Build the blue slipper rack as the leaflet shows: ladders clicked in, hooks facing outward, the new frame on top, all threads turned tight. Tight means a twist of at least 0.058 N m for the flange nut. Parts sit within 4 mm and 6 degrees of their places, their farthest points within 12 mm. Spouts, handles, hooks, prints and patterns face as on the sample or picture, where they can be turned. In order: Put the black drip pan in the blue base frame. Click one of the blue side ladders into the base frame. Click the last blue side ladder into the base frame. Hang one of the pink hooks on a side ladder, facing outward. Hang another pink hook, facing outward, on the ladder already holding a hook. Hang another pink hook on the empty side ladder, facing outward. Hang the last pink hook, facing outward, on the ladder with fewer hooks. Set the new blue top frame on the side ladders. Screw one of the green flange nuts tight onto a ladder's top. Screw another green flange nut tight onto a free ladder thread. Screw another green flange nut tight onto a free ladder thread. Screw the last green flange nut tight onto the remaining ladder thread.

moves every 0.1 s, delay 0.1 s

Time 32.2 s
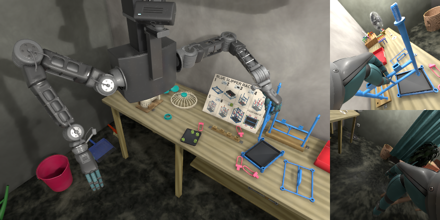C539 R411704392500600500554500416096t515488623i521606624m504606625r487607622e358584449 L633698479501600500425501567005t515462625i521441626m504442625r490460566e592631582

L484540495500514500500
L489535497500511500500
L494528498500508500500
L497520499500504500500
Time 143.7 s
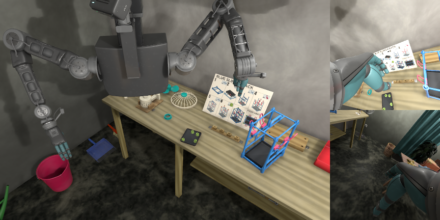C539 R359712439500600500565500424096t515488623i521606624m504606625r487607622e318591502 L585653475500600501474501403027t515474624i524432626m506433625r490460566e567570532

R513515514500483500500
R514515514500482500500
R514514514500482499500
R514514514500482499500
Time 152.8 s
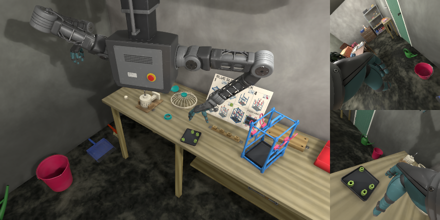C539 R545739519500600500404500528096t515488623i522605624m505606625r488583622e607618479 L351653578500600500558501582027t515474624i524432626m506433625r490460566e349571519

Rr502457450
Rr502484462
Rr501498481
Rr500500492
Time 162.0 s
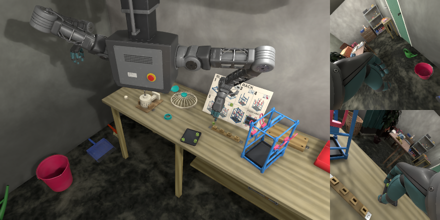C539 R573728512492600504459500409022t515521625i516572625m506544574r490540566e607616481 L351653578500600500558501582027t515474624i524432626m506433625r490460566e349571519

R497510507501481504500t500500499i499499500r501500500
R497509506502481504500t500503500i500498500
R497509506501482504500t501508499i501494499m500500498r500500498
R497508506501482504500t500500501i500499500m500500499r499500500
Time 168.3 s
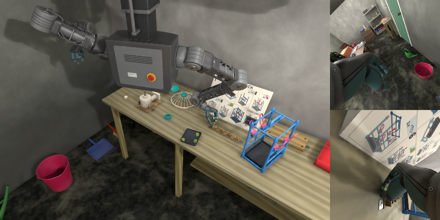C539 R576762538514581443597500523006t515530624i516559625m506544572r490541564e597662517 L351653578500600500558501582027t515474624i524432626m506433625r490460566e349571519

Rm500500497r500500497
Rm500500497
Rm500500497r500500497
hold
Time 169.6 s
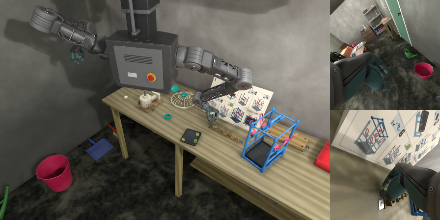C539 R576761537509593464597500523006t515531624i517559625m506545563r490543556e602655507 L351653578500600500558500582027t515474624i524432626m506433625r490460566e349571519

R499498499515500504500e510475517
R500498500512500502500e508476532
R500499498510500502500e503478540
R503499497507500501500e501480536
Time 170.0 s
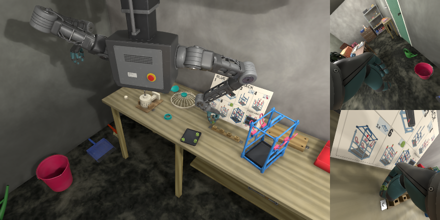C539 R575760538504599484597500523006t515531624i517559625m506545563r490543556e604645519 L351654579500600500558501582027t515474624i524432626m506433625r490460566e349571519

R505499498503501500500
Re500497506
R499500498
hold
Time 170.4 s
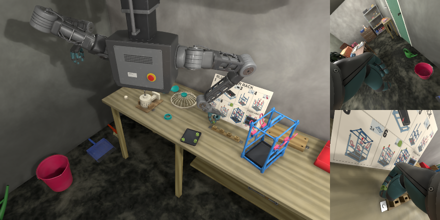C539 R576760537503599489597500523006t515531624i517559625m506545563r490543556e604642524 L351654578500600500558501582027t515474624i524432626m506433625r490460566e349571519

Rt502511497m500500499r500501499
hold
hold
R500500500501502500500
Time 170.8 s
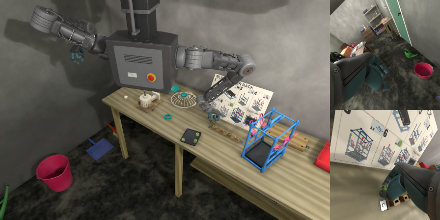C539 R576760537503599489597500523006t516531624i517559625m506545563r490543555e604642524 L351653578500600500558501582027t515474624i524432626m506433625r490460566e349571519

R500499500503505501500
R500499499504508501500e502502488
R499499499506511501500
R498499499507514500500e501506484
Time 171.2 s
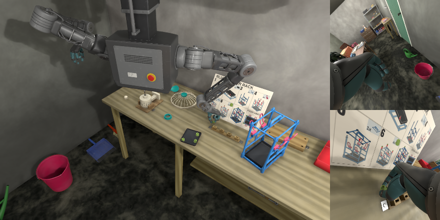C539 R576760537501600493599500514006t516531624i517559625m506545563r490544555e605643520 L351654578500600500558501582027t515474624i524432626m506433625r490460566e349571519

R498499500508516500500
R499499498509517500500e499508483
R499499500509518499500e499509484
R499499499508518498500
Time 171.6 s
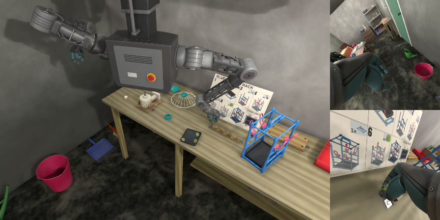C539 R575759538500600506599500489006t516531624i517559625m506545563r490544555e605647513 L351653579500600500558500582027t515474624i524432626m506433625r490460566e349571519

R497499500508517498500
R497499500509517497500
R497500499508517497500
R497501499508517496500
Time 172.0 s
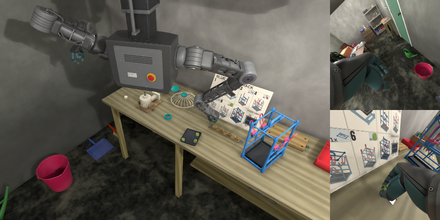C539 R575759538507598518593500464006t516531624i517559625m506545563r490544555e604650513 L351653578500600500558501582027t515474624i524432626m506433625r490460566e349571519

R497501500508517496500
R497501501507517495500
R498501501506517495500e494510510
R497502501506517495500
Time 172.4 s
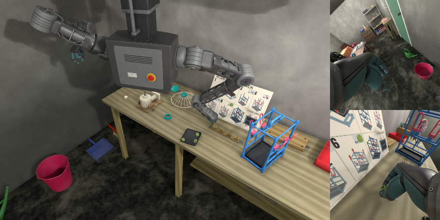C539 R574759538519595525581500441006t516531624i517559625m506545563r490544555e601654516 L351653578500600500558501582027t515474624i524432626m506433625r490460566e349571519

R497502501506517494500
R496502500506517493500
R496502501506517493500
R497503502505517493500
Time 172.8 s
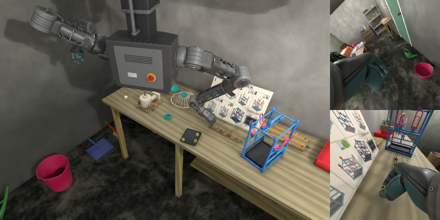C539 R573760538534590528563500422006t516531624i517559625m506545563r490544555e598660519 L351653578500600500558501582027t515474624i524432626m506433625r490460566e349571519

R497503501504517493500e491511510
R497503502503516493500
R497503502503512493500
R497504501504506492500
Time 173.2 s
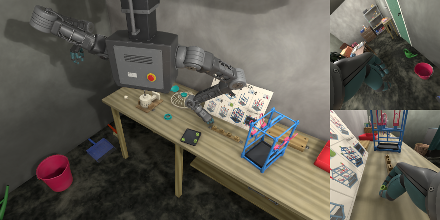C539 R572761539550584523542500409006t516531624i517559625m506545563r490544555e594665522 L351653579500600500558501582027t515474624i524432626m506433625r490460566e349571519

R497504500503502492500e491508512
R498503500502500494500e493504514
R499501501502499496500
hold
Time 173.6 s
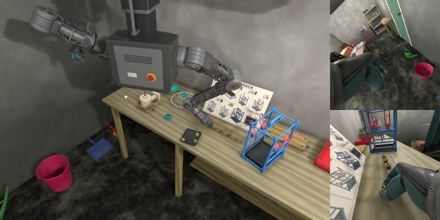C539 R572762539558577525539500408006t516531624i517559625m506545563r490544555e590667526 L351653579500600500558501582027t515474624i524432626m506433625r490460566e349571519

hold
hold
Rt500509497i500493498
Rt500503499i500497499
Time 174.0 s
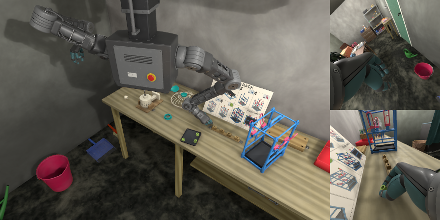C539 R572762539559576526540500408006t516531624i517559625m506545563r490544555e590667526 L351653578500600500558501582027t515474624i524432626m506433625r490460566e349571519

Rt500499500i500501500
Rt500497500i500503500
Rt500495500i500505500
Rt500491500i500510500m500500502r500498504
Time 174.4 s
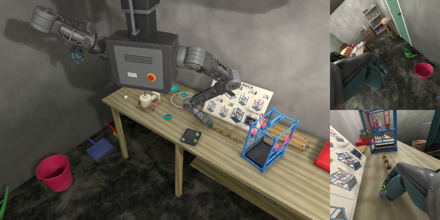C539 R571762539559577526540500408010t516529624i516562625m506545563r490544555e590667526 L351653578500600500558501582027t515474624i524432626m506433625r490460566e349571519

Rt499494500i499508500m500499507r500499505
Rm500500507r500499505
Rm500500506r500499506
Rm500500502
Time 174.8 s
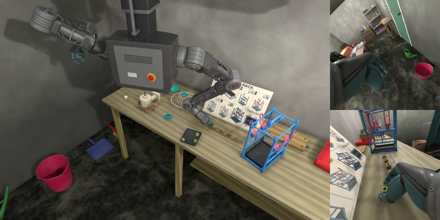C539 R571762539559577526540500408020t516522624i515571625m506544569r490542561e590667526 L351653578500600500558501582027t515474624i524432626m506433625r490460566e349571519

Rm500500502r500499504
R500499500m500500502
Rm500500502
R501496500m500500502
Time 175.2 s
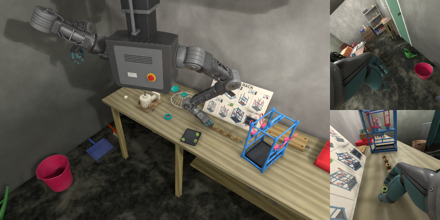C539 R571762539559577526540500408021t515522624i515571625m506544572r490541565e590667526 L351653578500600500558501582027t515474624i524432626m506433625r490460566e349571519

R500492500
R500487500
R500484501m500499501
R501485501e506491502
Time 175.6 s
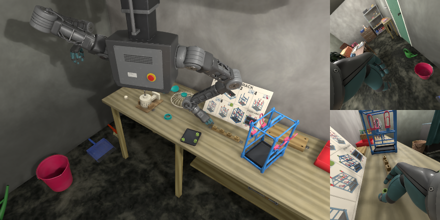C539 R571757539559577526540500408021t515522624i515571625m506544573r490541566e593665525 L351653578500600500558501582027t515474624i524432626m506433625r490460566e349571519

R500488500m500500501e504491505
R500493500
hold
hold
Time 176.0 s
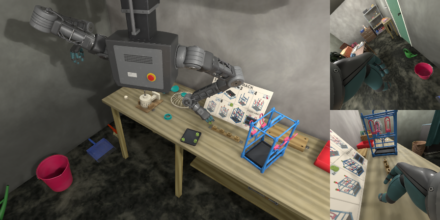C539 R572753539559577526540500408020t515522624i515571625m506544574r490541566e594662526 L351653579500600500558500582027t515474624i524432626m506433625r490460566e349570519

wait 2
R500499500500502501500t500499500i500501500
R500498500499503501500
R500497501499505502500
R500496501499507504500
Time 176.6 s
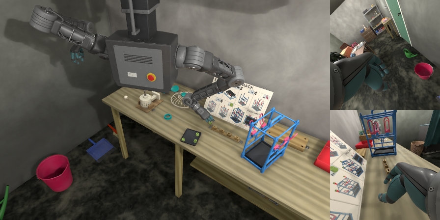C539 R572753539559577523537500407021t515521624i515572625m506544574r490541566e594662526 L351653578500600500558501582027t515474624i524432626m506433625r490460566e349570519

R500494502498509506500
R500494502498510506500
R500495502499510506500
R500496501499509506500
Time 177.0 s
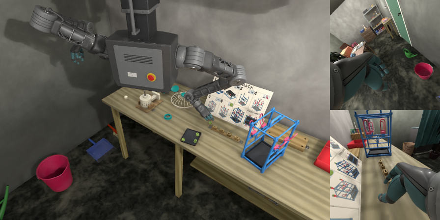C539 R571750539555583514524500403022t515521624i515572625m506544574r490541566e597658524 L351653579500600500558500582027t515474624i524432626m506433625r490460566e349570519

R501497500499507504500
R500498500499504502500
R500499500500502501500
hold
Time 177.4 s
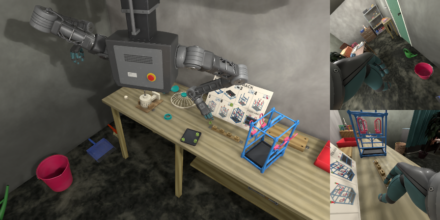C539 R571749539551586508515500401022t515521624i515572625m506544574r490541566e598657523 L351653578500600500558501582027t515474624i524432626m506433625r490460566e349570519

hold
hold
hold
Rt500497501i500505501m500500504
Rt499487502i502515502m499501520
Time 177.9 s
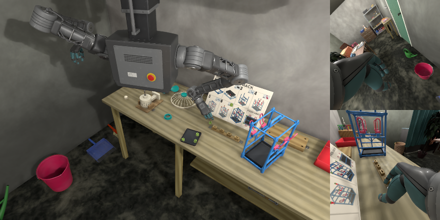C539 R571749539551586508515500401023t515520624i515573626m506544575r490541566e598657523 L351653578500600500558501582027t515474624i524432626m506433625r490460566e349570519

Rt500475501i505526501m498522542
Rt500472499i505527498m499552544
Rt500480497i506518497m501557527
Rm502537507
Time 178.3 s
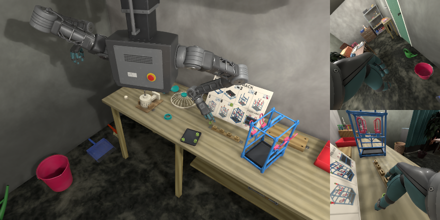C539 R571749539551586508515500401089t515492624i521604625m505589626r490541566e598657523 L351653578500600500558501582027t515474624i524432626m506433625r490460566e349570519

Rt500496499i503502499m501518500
hold
hold
hold
hold
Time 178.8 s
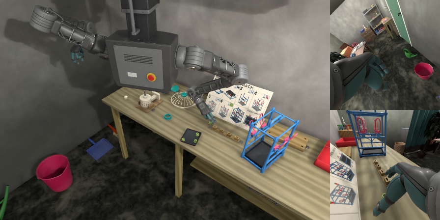C539 R571749539551586508515500401096t515488623i524606624m506607626r490541566e598657523 L351653578500600500558501582027t515474624i524432626m506433625r490460566e349570519

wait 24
R500500500500502501500t500508502i500494502m500495500
R500500500500504502500t500517502i500483502m500488500
R500501501499506504500t500515501i500485501
R500501501499508505500t500510500i500490500m500489500
R500500502500512507500t500508499i500491499m500489499
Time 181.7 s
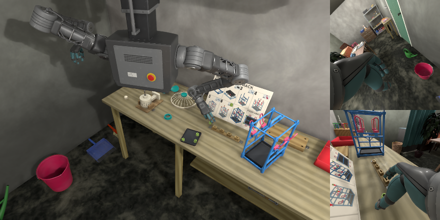C539 R571750539548588504508500400074t515504625i524590626m506595626r490541566e599656521 L351653578500600500558501582027t515474624i524432626m506433625r490460566e349570519

R501500502501514508500t500512500i500490500m500488500
R501501501501515509500t500512500i500489500m500488500
R501501501501516510500t500511500i500488500m500488500
R501500501502516510500t500509500i500488500m500488500
